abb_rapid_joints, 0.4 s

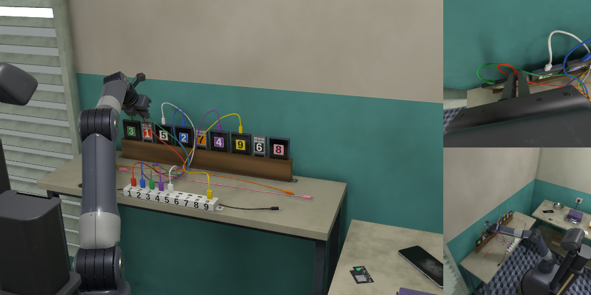R joints -22 37 44 -20 58 28, 712 197 1036, 71 -2 -70, -3 -100 1, 8. Torso joints 305. Base. Camera -868 -686 1639, 87 32 -38, 34 -94 -2
MoveAbsJ [-22.2,36.9,44.0,-20.1,57.8,28.0], vmax, fine, tool0;
g_MoveTo 7.5;
Set_torso [305.3];
Set_base [0.0,0.0,0.0];

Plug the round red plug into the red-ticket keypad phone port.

MoveAbsJ [-22.2,36.8,45.6,-20.5,56.3,28.6], vmax, fine, tool0;
g_MoveTo 0.0;
Set_base [-0.1,0.0,0.0];
